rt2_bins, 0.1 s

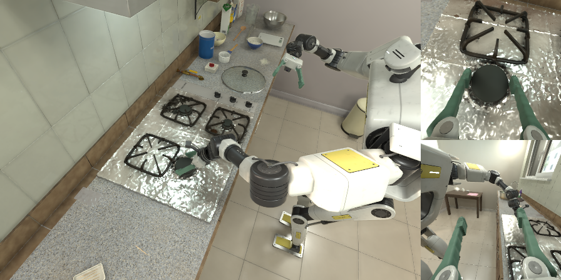R 453 -130 337, -15 99 -7, 96 16 24, 124. L 750 352 37, 63 6 -78, 9 -100 0, 96. Camera 411 907 991, 24 -60 -76, -90 -44 7

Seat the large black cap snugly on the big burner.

0 128 128 128 128 128 128 0 128 128 128 128 128 128 38
